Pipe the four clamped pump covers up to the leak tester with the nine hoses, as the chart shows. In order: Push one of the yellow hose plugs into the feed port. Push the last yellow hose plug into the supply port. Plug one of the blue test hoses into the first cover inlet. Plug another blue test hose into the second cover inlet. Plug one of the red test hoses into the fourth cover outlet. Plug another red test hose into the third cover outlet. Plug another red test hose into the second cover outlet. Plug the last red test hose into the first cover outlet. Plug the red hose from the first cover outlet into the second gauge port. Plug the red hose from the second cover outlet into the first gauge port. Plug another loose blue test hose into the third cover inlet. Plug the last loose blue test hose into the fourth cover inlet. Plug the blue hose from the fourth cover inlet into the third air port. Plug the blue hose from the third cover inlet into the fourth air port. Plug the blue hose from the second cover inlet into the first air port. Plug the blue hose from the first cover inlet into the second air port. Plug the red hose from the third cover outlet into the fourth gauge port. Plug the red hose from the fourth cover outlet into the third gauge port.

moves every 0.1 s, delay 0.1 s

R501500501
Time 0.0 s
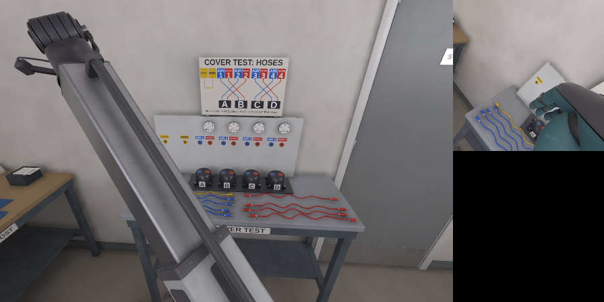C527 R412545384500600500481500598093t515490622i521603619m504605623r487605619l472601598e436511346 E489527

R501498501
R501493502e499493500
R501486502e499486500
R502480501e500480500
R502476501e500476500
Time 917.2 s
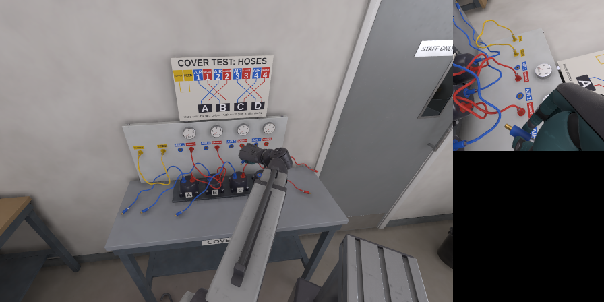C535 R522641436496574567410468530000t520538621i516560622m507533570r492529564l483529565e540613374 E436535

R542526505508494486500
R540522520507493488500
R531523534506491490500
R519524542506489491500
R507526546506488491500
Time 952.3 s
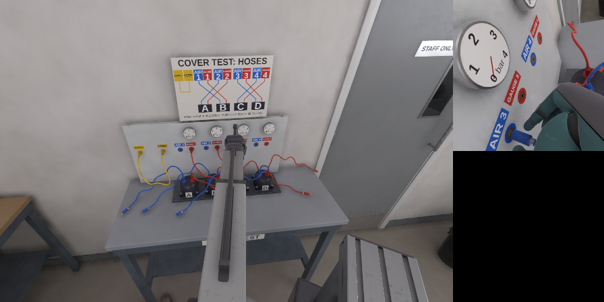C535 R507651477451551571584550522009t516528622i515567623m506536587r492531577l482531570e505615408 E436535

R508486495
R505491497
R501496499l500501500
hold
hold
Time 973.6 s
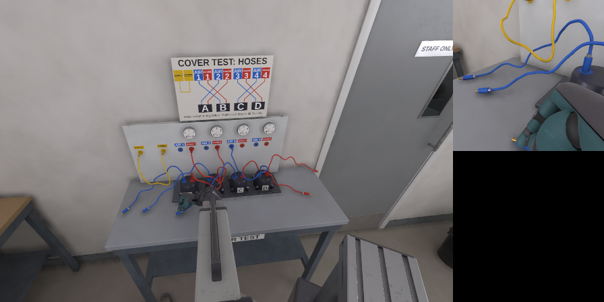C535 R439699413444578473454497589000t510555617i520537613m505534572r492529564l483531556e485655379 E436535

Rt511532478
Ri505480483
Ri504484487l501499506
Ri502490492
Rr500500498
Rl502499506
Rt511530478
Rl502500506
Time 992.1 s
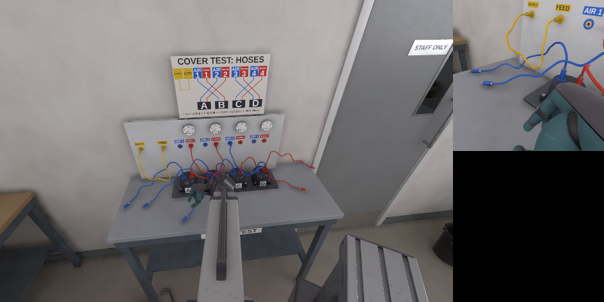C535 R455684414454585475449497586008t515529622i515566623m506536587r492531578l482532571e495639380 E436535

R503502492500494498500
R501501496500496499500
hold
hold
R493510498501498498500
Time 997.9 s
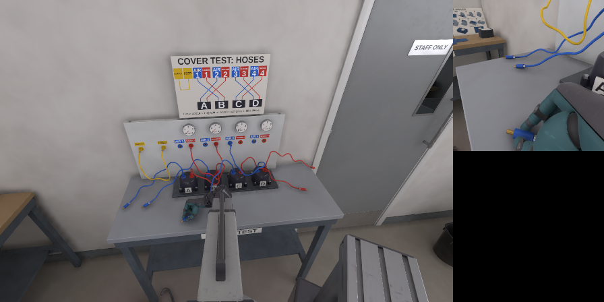C535 R447704407455577456428497569000t518538622i520561622m507533580r492529572l484530563e492660389 E436535

R499494500t499512496i499490497m500499496r500499496
Rm500499496r500499496
Rm500499496r500499496l500501498
R499500500r500500496
Rt500515494i502487497m500500497
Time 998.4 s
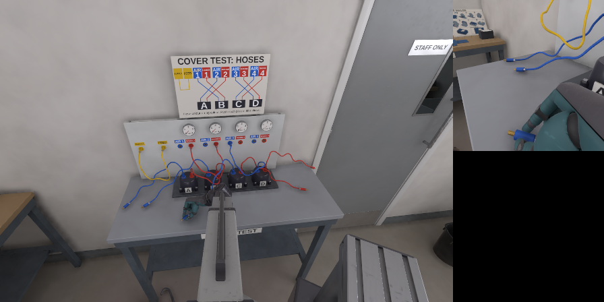C535 R447702407455577456428497569000t516537622i516561622m507532574r492528567l484530558e492658389 E436535

R499498500t501520491i503482494m500501498
R499496500t501521491i503481494m500501498r499501498
R499495500t502522490i504480493
R499495500m500500499
R499495500
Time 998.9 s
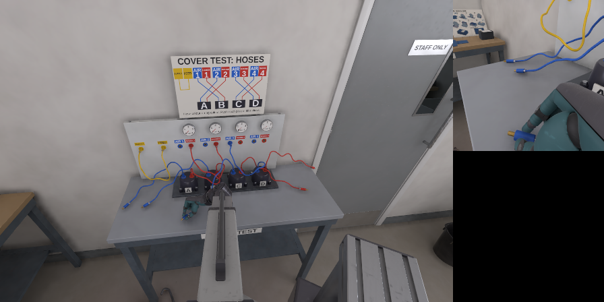C535 R447700407455578456428497569000t516538622i516560622m507532571r492529565l484531556e492656389 E436535

R499496500
hold
hold
hold
Rr500500498l501499506
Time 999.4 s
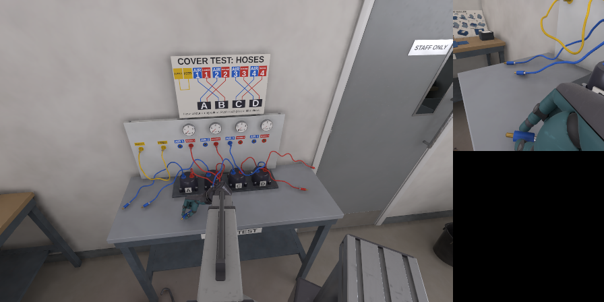C535 R447699407455578456428497569000t515537623i520559622m507532570r492529565l483531556e492655388 E436535

hold
hold
Rl501499506
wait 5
R500489501500501499500
R503477503499503498500
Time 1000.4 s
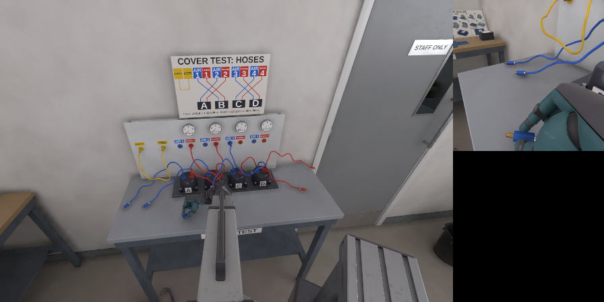C535 R447698407455578456428497569000t515537623i520559622m507532570r493529566l483529563e492655389 E436535

R508465507498508497500
R513459511497512496500
R518455514497516495500
R520453516496518495500
R523454517496520495500
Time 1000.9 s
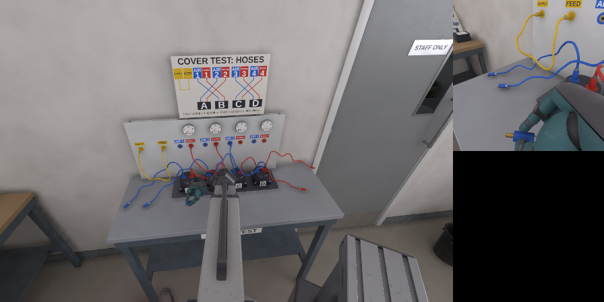C535 R454678413452579462443505582000t515537623i520559622m507532570r493529565l483529564e495638386 E436535

R526457517496521496500
R531460517497523497500
R534463518497524498500
R536465518496524499500
R537466518497524500500
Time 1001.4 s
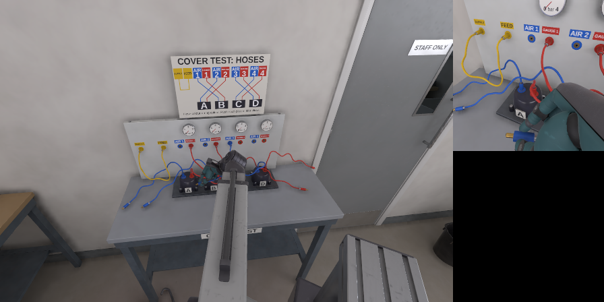C535 R470656422444580478481514597000t515537623i520559622m507532570r493529564l483529564e503617382 E436535

R537465518498525500500
R536465517498525501500
R536465517499524502500
R536466518499524503500
R536467518500525503500
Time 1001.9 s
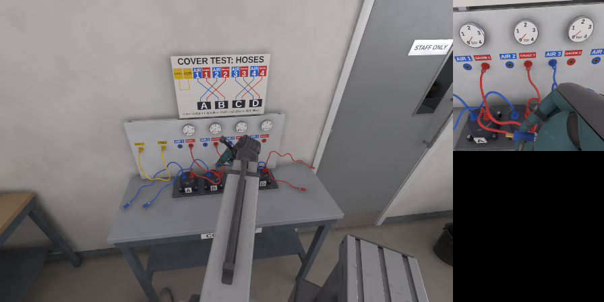C535 R490638432437578501524518595000t515537623i520559622m507532570r492529564l483529564e512602380 E436535

R536469519500525504500
R535482522498524505500
R535497528496523506500
R533511532494523506500
R533519535493523507500
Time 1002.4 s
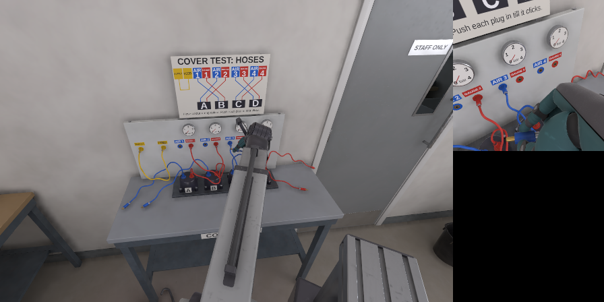C535 R508628443436573524557525578000t512538622i521559622m507532570r492529564l483529564e519593384 E436535

R533523535494522507500
R533523535494522506500
R533523535495522505500
R532523536496522505500
R531523535497522505500
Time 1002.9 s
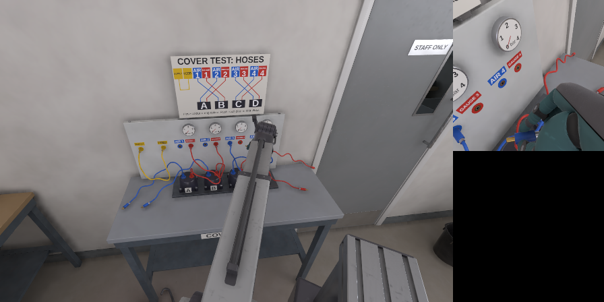C535 R528639464441569543580542543000t511538622i521559622m507532570r492529564l483529564e528598402 E436535

R528522534497520504500
R518520531498517503500
R508519529499513503500
R500516524499510502500
R497512519499507501500
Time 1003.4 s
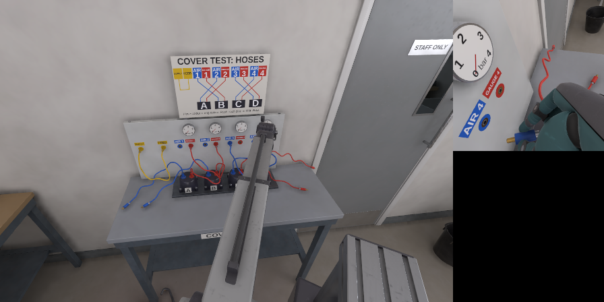C535 R539649481451566557586549516000t511539622i521559622m507532570r492529564l483529564e532606420 E436535

R496507511
R497502504500502500500
hold
R499499499500500500500
hold
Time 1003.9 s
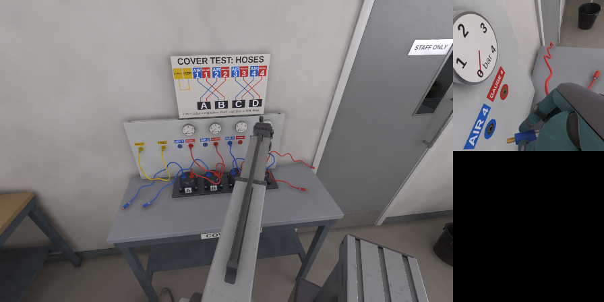C535 R538652485454566559586550511000t511539622i521559622m507532570r492529564l483529564e531608425 E436535

hold
hold
hold
R498499499
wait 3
R498498500499502500500
R498498501498505499500
R498499501498506499500
R497499501498506499500
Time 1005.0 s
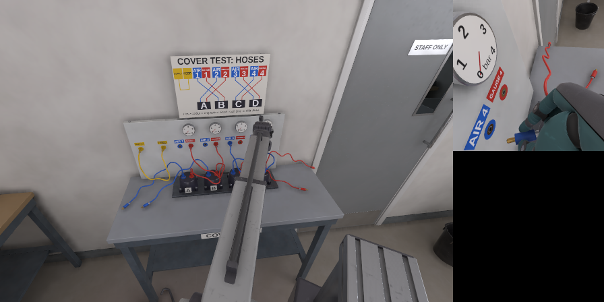C535 R538652485456567559586550507000t511539622i521559622m507532570r492529564l483529564e530608426 E436535

R497499501498505499500
R497499501498505499500
R497499501498506499500
R497499501498506499500
R498499501498506499500
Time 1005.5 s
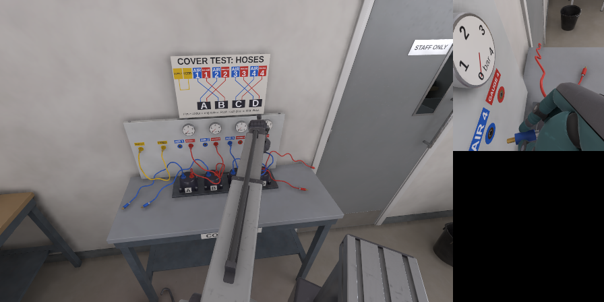C535 R538652486463570561587549496000t511539622i521559622m507532570r492529564l483529564e526607429 E436535

R498499501498506499500
R497499501499506499500
R497499501499505499500
R497499500499506498500
R498499500499506498500
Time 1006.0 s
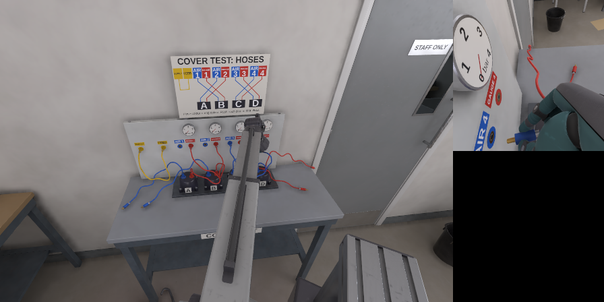C535 R538651487471573562587547486000t511539622i521559622m507532570r492529564l483529564e522606432 E436535

R497499501499506498500
R497499501499506498500
R497499501499506498500
R497499501499506499500
R498499501499505498500
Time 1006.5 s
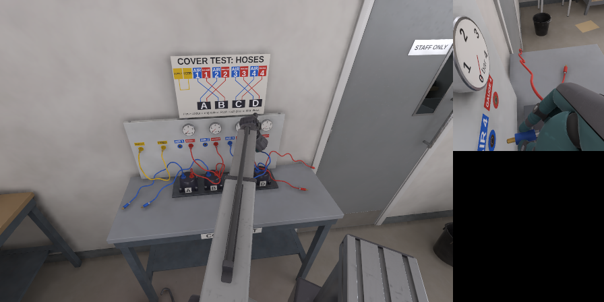C535 R538651487480575564586544475000t511539622i521559622m507532570r492529564l483529564e518606435 E436535

R498499501499505498500
R497499501499506498500
R497499501500505498500
R498500500500503499500
hold
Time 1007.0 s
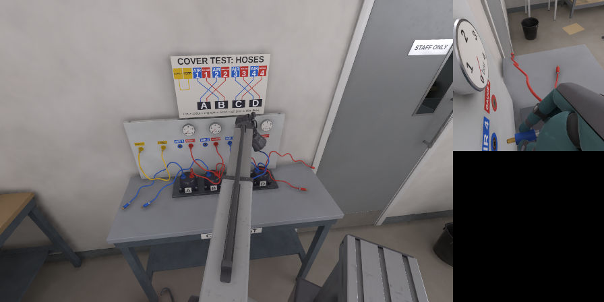C535 R537651488489576564585541466000t511539622i521559622m507532570r492529564l483529564e514606438 E436535

hold
hold
R497499504500501500500
R496499509500502500500
R496500511
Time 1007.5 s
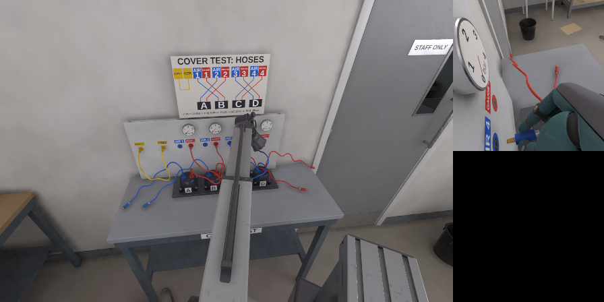C535 R537651489490576564584541465000t511539622i521559622m507532570r492529564l483529564e514606439 E436535

R497500509501502499500
R498499507
R498499504500500500500
R498499502
hold
